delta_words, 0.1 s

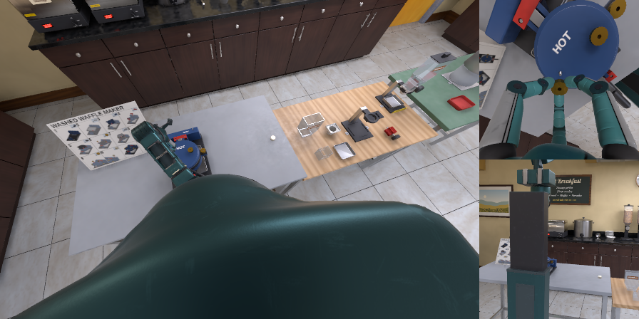R -353 683 374, 0 100 -1, 48 0 -88, 20, tips 0 -18 151, 16 9 151, -16 10 151. Base. Camera 897, 0 90 43, 100 0 0

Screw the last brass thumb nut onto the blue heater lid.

R right 2 down 9 near 1 tipaway 0 open 3t500530481i463478468m538480468 B500500500
